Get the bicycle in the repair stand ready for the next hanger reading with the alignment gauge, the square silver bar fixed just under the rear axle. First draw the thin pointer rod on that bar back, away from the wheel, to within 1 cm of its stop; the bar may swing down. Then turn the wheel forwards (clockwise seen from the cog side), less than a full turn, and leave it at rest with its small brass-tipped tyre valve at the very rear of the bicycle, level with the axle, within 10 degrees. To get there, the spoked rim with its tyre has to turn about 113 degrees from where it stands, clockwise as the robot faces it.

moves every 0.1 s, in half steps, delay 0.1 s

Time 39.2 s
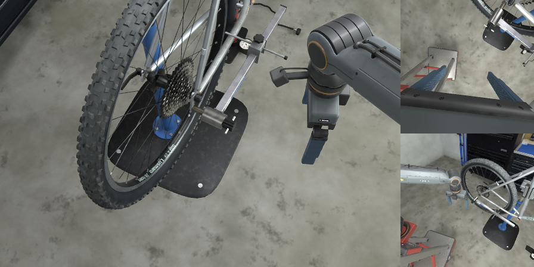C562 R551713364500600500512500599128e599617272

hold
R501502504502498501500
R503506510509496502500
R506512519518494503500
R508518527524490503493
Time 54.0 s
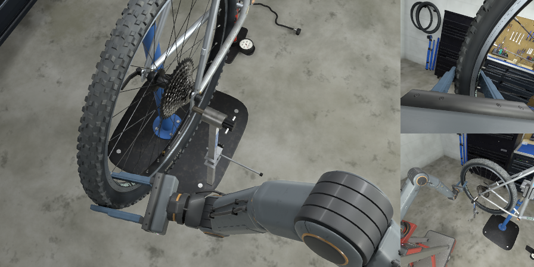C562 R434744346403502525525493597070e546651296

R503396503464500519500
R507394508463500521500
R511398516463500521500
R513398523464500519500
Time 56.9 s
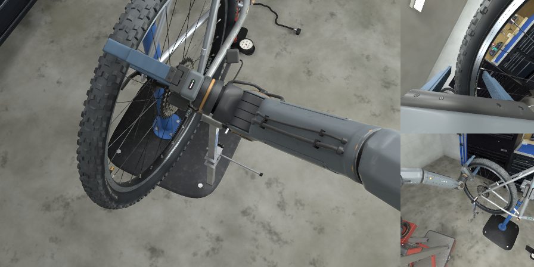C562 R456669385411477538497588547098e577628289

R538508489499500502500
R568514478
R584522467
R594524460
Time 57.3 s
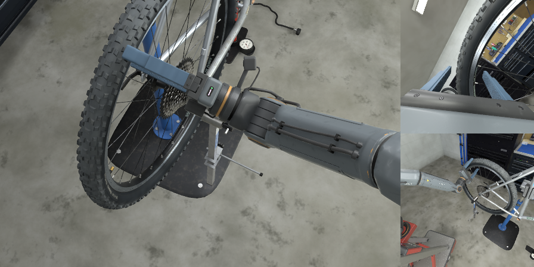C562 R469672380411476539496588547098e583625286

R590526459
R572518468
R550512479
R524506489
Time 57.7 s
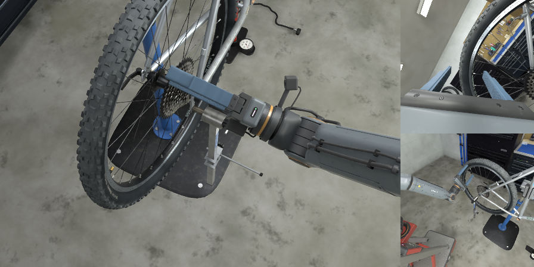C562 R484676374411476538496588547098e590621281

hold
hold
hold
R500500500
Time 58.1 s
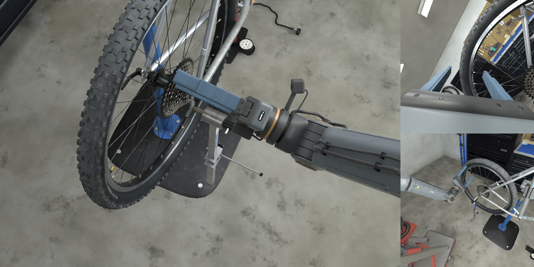C562 R485676373411476538496588547098e591621281

hold
hold
hold
hold
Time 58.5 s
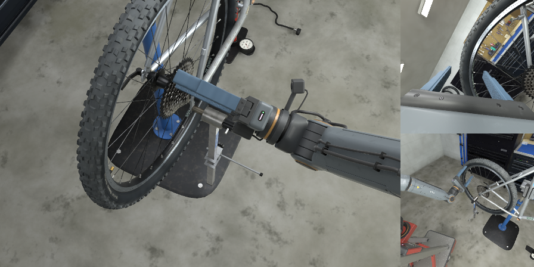C562 R485676373411476538496588547098e591621281

hold
hold
hold
hold
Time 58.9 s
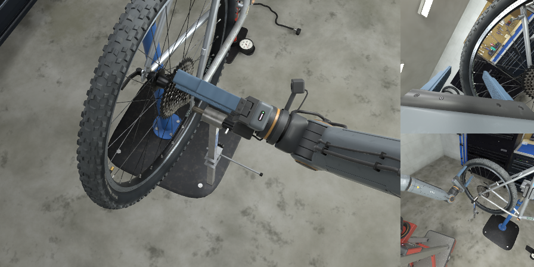C562 R485676373411476538496588547098e591621281

done
